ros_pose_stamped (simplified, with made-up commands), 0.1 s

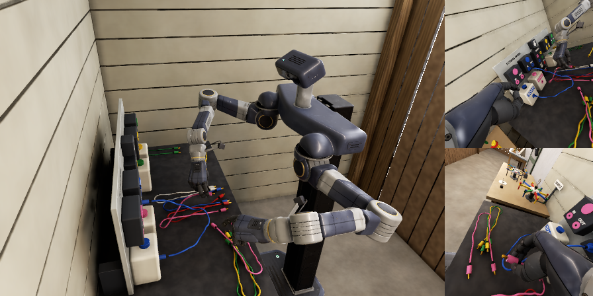R 425 19 191, -20 2 -98, 37 93 -6, 8, tips 15 34 124, 24 58 126, 7 57 125, -10 42 56, -22 42 51. L 409 425 335, 13 -32 -94, -75 58 -30, 0, tips 32 -78 94, 29 -110 121, 5 -40 64, -10 -38 58, -22 -38 54. Base. Camera 639 1028 1014, -23 -83 -51, -97 25 2
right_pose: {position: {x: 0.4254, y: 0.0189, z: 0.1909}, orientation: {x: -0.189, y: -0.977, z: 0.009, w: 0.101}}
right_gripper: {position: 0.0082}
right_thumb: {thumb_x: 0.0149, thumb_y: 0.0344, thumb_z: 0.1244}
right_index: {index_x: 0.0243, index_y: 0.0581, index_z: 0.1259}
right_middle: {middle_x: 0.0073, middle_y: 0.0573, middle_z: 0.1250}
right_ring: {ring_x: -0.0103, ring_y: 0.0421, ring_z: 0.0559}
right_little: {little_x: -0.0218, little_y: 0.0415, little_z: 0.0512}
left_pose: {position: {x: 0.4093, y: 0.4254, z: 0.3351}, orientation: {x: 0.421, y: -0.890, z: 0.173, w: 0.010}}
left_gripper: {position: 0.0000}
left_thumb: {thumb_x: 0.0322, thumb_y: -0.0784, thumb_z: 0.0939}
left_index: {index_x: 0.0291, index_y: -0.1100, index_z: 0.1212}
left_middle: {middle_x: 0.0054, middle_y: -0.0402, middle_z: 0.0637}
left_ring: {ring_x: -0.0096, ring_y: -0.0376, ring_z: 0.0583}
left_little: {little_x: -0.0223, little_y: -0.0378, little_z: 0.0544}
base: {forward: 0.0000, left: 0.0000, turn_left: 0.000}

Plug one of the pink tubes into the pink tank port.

right_pose: {position: {x: 0.4452, y: 0.0066, z: 0.2052}, orientation: {x: -0.263, y: -0.959, z: 0.025, w: 0.105}}
right_gripper: {position: 0.0000}
right_thumb: {thumb_x: 0.0179, thumb_y: 0.0567, thumb_z: 0.1164}
right_index: {index_x: 0.0218, index_y: 0.0457, index_z: 0.1213}
right_middle: {middle_x: 0.0060, middle_y: 0.0476, middle_z: 0.1200}
right_ring: {ring_x: -0.0101, ring_y: 0.0420, ring_z: 0.0558}
right_little: {little_x: -0.0214, little_y: 0.0415, little_z: 0.0512}
left_pose: {position: {x: 0.4095, y: 0.4254, z: 0.3349}, orientation: {x: 0.421, y: -0.890, z: 0.173, w: 0.009}}
left_thumb: {thumb_x: 0.0322, thumb_y: -0.0783, thumb_z: 0.0939}
left_index: {index_x: 0.0290, index_y: -0.1100, index_z: 0.1212}
left_ring: {ring_x: -0.0098, ring_y: -0.0372, ring_z: 0.0591}
left_little: {little_x: -0.0222, little_y: -0.0379, little_z: 0.0543}
